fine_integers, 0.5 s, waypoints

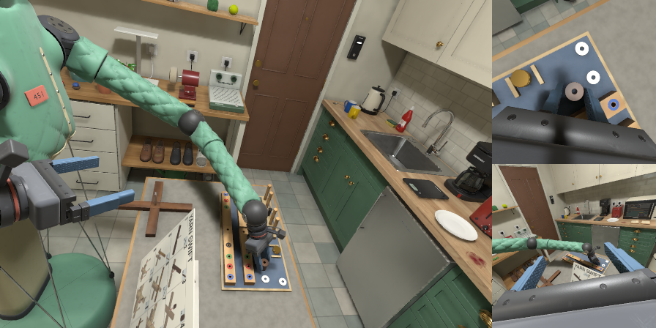R 464 -419 531, 70 69 -18, 71 -71 5, 110. L 895 -214 34, 34 -27 -90, -63 -78 0, 40. Camera 613 -803 872, 17 81 -57, 98 -6 21
46409,-41893,53056,-19340,-8464,-16511,11000,89538,-21378,3446,27594,-9773,6342,4038

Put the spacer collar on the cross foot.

46386,-41915,53050,-19335,-8476,-16524,11000,89546,-21349,3039,27599,-9776,6327,38
